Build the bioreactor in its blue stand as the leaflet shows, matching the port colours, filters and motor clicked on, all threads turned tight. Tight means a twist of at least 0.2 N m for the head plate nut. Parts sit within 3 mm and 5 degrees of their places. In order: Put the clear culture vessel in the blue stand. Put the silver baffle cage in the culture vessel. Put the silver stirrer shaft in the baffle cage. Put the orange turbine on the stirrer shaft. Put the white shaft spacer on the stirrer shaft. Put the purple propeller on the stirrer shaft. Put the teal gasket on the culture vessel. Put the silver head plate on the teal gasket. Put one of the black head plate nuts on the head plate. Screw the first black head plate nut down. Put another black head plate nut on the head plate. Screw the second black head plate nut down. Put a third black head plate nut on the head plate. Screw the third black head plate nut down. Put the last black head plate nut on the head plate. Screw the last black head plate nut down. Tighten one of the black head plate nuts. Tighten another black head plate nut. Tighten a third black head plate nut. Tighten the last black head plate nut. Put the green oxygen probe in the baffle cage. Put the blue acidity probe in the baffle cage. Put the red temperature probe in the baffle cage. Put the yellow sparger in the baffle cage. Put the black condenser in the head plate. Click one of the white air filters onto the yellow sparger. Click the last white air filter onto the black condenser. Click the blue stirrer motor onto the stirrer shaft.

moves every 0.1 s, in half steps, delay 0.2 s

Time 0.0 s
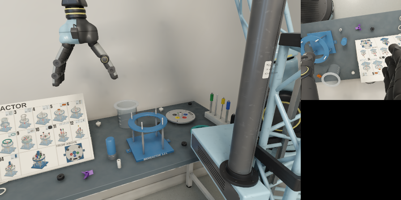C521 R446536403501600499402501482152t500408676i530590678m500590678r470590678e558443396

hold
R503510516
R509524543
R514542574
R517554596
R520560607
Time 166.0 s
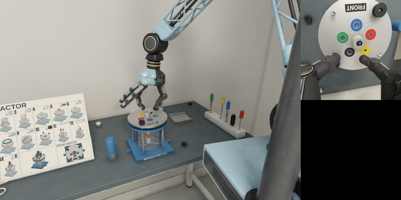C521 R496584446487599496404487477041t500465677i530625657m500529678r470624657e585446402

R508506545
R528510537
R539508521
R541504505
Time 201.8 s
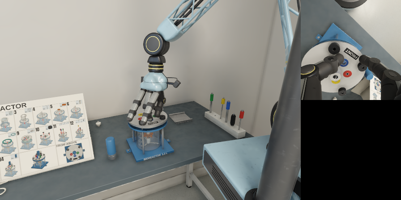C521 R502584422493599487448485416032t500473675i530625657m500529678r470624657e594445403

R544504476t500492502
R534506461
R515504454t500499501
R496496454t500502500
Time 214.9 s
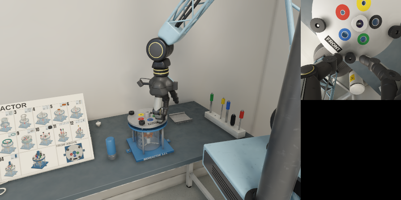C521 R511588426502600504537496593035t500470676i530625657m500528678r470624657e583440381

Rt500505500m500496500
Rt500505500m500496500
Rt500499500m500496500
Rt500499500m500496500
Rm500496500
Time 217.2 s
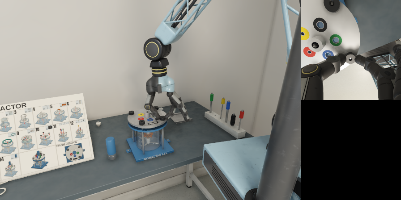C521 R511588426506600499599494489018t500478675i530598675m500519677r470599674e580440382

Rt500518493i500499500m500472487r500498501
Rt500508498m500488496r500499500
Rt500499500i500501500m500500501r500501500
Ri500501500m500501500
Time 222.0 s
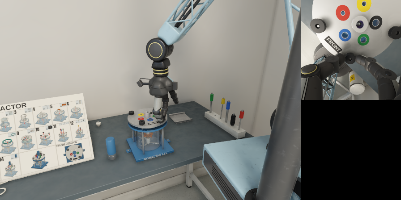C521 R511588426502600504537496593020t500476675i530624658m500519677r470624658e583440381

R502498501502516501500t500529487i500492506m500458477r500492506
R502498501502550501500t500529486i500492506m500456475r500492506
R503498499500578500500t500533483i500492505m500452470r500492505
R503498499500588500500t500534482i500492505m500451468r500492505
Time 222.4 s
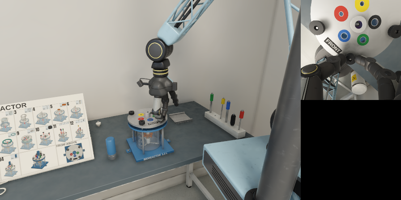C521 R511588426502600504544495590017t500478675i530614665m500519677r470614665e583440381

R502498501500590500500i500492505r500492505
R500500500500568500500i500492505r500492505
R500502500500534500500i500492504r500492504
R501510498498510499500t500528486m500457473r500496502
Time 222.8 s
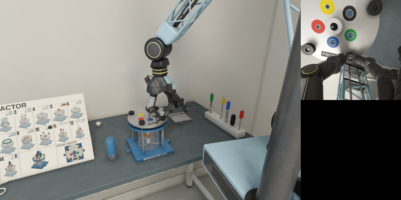C521 R511587426505600502587495549015t500479674i530605671m500517676r470605671e581440381

Rm500457472r500498501
Ri500496501m500456471r500497501
R501512498t500520490i500501500m500462476r500500499
Rt500505498i500513493m500482491r500512493
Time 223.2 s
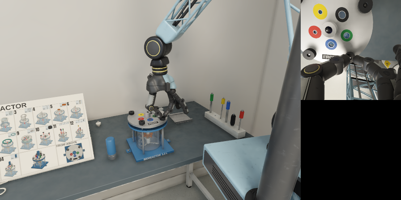C521 R511586427505600501591495542004t500486671i530597675m500514675r470599675e581440380

Rt500489504i500522487m500506501r500517490
Rt500484505i500520487m500513503r500517490
Rt500481505i500515488m500516503r500516489
Rt500478506i500510492m500516503r500512490
Rt500477507m500506501
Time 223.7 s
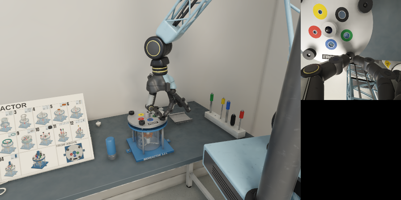C521 R511586426504600501591495541008t500486671i530615665m500517675r470613667e581440380

Rt500485504m500500501r500504497
Rt500496502m500497500r500503497
Rr500505496
Rt500501500r500502498
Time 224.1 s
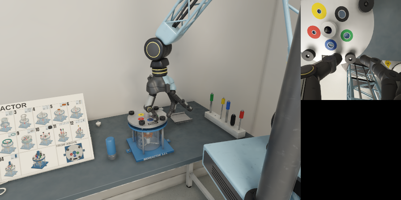C521 R511587426505600501591495541040t500467676i530625657m500530678r470621661e581440381

Rt500501500
R500502500m500501500
R500484500
R500454500501498498500t500501499
R485442506503474499500t500502499
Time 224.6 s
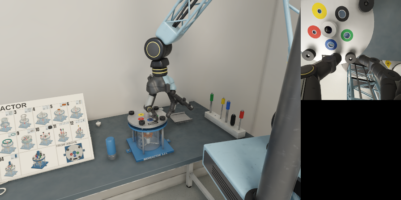C521 R511587426505600501591496541038t500467677i530625657m500528678r470625657e581440381

R465452516502440501500
R448472523500414500500e493506527
R445486526498404499500
R443492526500402500500
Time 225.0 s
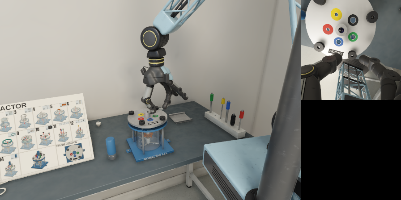C521 R506577428504600503577495564037t500469676i530625657m500529678r470625657e583439377

R443498527500402500500
R443500526500402500500
R445502526499402502500
R445502526501402503500
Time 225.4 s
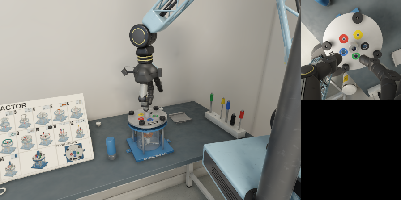C521 R495576434502600504517496598037t500469676i530625657m500529678r470625657e580441386

R443504526501402503500e487526565
R443514526500402500500e486534575
R444528528500406500500e481540582
R458542520499428502500
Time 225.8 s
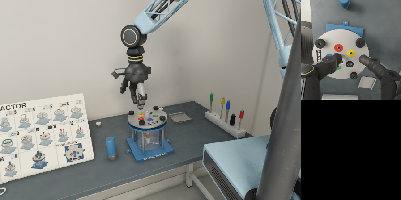C521 R483577439498600504450496586037t500469676i530625657m500529678r470625657e576446398

R480556510499462502500
R497550501
R501528498
hold
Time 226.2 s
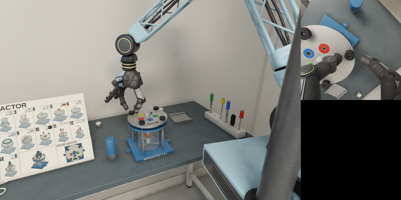C521 R476586442496600501418496557037t500469676i530625657m500529678r470625657e572453413

hold
Rt500501501m500498500
Rt500504500m500494500
hold
Rt500505500m500494500
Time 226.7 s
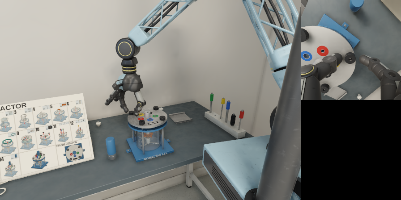C521 R476588442496600502418496558035t500469676i530625657m500528678r470625657e571454414

Rt500505500m500494500
Rt500499500m500494500
Rt500498500m500494500
Rt500502500m500496499
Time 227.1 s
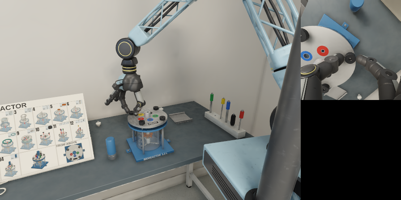C521 R476588442496600502419496558024t500474676i530625657m500521678r470625657e571454414

Rt500510497i500497502m500487494r500496504
Rt500518494i500494505m500476488r500493506
Rt500523491i500492507m500467482r500493506
Rt500521492i500492506r500492506
R500500500502506501500i500492506r500492506
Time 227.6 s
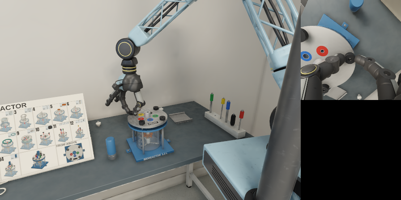C521 R476588442496600502419496558018t500476675i530621660m500518677r470620661e571454414

R502498501502538501500i500492506r500492506
R503498499500572500500i500492505m500468484r500492505
R501498498500590500500i500492505r500492505
R501498498500592500500i500492505r500492505
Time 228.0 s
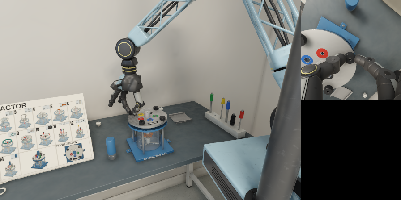C521 R476588442497600503430496571017t500477675i530612667m500517677r470612667e570454412

R501498498500594500500i500492504r500492505
R502498501500594500500e479496474
R500498500500594500500
R502498501500594500500i500495502
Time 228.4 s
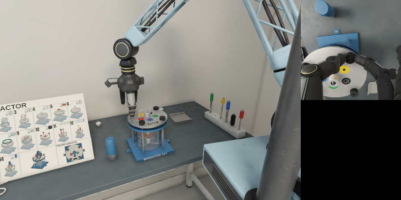C521 R476588442500600504487496599018t500477675i530602673m500518677r470602673e565452405

R507500498501596498500
R509500497501590498500
R505502497501558498500
hold
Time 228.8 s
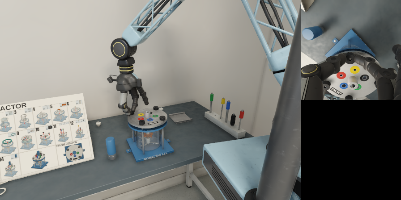C521 R476587442503600503551496586016t500478675i530596675m500518677r470600675e561452401

R502506501500504500500t500518493i500499501m500471487
R500508500t500514495i500501500m500479492r500501499
Rt500509497m500486494
Rt500502499m500495498
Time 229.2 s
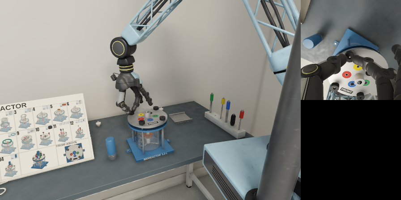C521 R476586442504600503565495576011t500479674i530596676m500513676r470600675e559451398

Rt500499500i500499500m500500499r500500501
Rt500498500i500499500m500501500r500499501
hold
Rt500498500m500501500
Rt500496501m500504501
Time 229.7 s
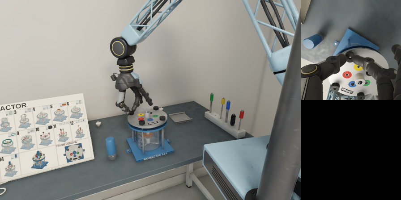C521 R476586442504600503565495575013t500478674i530595676m500514675r470599675e559451398

Rt500492501i500510495m500511502r500509495
Rt500490502i500519489m500514504r500517489
Rt500491502i500520488m500515504r500517488
Rt500496501i500518487m500508502r500514490
Rt500501500i500512492m500501500r500511491
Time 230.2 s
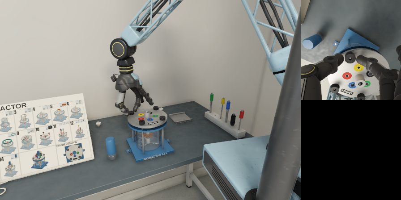C521 R476588442504600503565495575031t500471675i530607670m500525677r470610669e559452398

Ri500508494
Ri500505496r500505496
hold
R500500500500496500500t500499500
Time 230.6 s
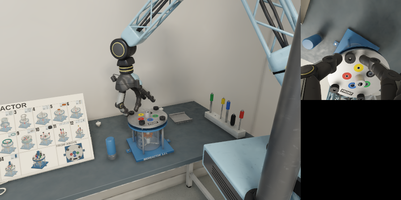C521 R476588442504600503565495576036t500469676i530623659m500529678r470622659e559452399

R500494500500476500500
R501490498500452500500
R503486499500428500500e525496514
R502488501500414500500e529498520
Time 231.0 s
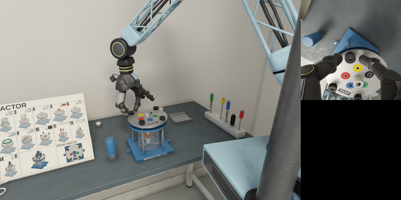C521 R476587442503600503556495582036t500469676i530624657m500528678r470624657e559451399

R501494503500408500500e527500521
R500498500500408500500
R501500498500408500500
R502502501500406500500
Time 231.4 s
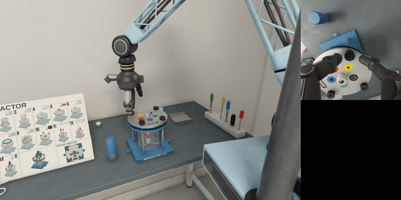C521 R476585442500600505499495600036t500469676i530624657m500528678r470624657e564451402

R500506500500406500500
R500508500500410500500e524512542
R500512500497424501500e520514542
R501514503497440501500e513514536
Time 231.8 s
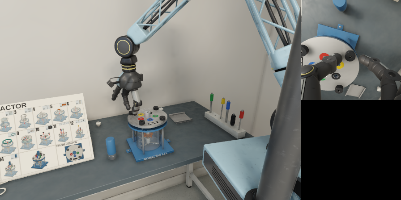C521 R476586442497600504437495578036t500469676i530624657m500528678r470624657e568452407

R500510500500466500500e506508519
hold
Rt500501500
hold
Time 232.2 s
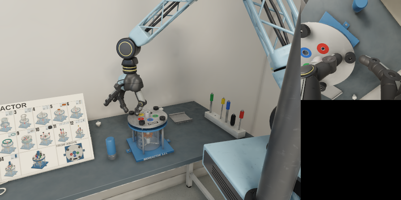C521 R476588442496600502414495551036t500469675i530624657m500528678r470624657e572454414

Rt500500501
Rt500502500m500497500
Rt500504500m500495500
Rt500505500
Rm500495500
Rt500504500m500495500
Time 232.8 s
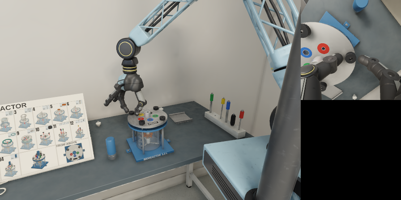C521 R476588442496600502414496551031t500471676i530624657m500525678r470624657e572454414

Rt500504500m500495500
Rt500501500m500495500
Rt500502499m500495498
Rt500504498i500497503m500491496r500498502
Rt500507498i500494505m500489496r500497503
